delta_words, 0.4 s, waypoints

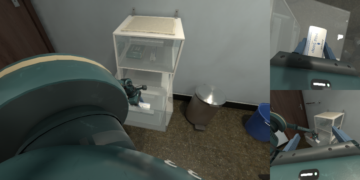R 344 121 93, -58 7 81, 80 -13 58, 110. L 47 644 500, 48 87 -11, -21 -1 -98, 56. Camera 680, 0 70 71, 100 0 0

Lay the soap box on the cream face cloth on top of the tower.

R right 0 L right 9 up 153 away 7 ccw 15 close 2
